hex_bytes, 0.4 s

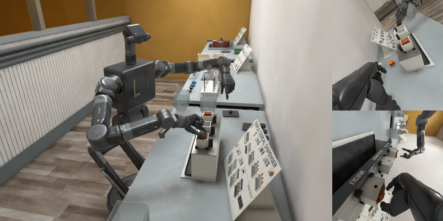R 160 604 1096, 83 51 -23, 28 -1 96, 21, tips 15 22 124, 15 72 126, 6 44 74, -10 40 65, -22 39 59. L 357 582 1553, -3 100 -3, -11 2 99, 68, tips 15 11 123, 15 -100 125, 6 -43 75, -9 -40 67, -22 -39 60. Base. Camera 831, -2 40 92, 100 4 0

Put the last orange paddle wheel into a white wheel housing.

60B7E06C1800800800B2B8007E680080081E8008008008008008008008008008007A65D69819099A35828D880077F8078008CD7FE800800800800800800800800800800800800
